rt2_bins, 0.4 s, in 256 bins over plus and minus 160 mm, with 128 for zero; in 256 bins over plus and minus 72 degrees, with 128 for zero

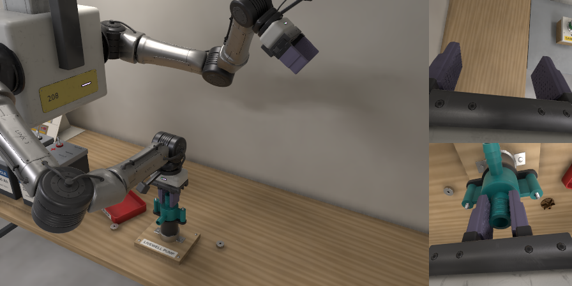R 406 12 159, 0 0 -100, -100 -1 0, 24. L 699 129 593, 82 0 -57, 0 -100 0, 94. Base. Camera 865 -691 808, -37 80 -48, 89 44 5

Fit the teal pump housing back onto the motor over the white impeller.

0 128 128 128 128 128 128 152 128 128 128 128 128 128 0 128 128 128
